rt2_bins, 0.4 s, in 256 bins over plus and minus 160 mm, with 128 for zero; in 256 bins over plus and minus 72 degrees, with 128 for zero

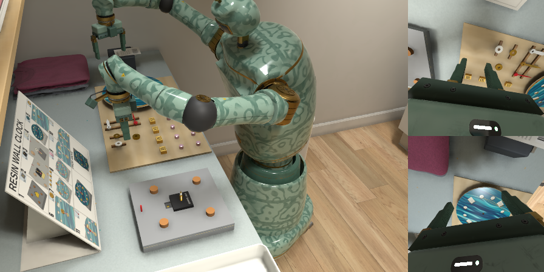R 583 -383 160, 1 1 -100, -90 -43 -1, 110. L 604 115 112, -2 2 -100, 0 -100 -2, 42. Base. Camera 668 1103 820, -25 -76 -60, -95 31 1

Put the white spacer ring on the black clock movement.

0 128 128 128 128 128 128 0 146 82 97 128 128 128 158 128 128 128
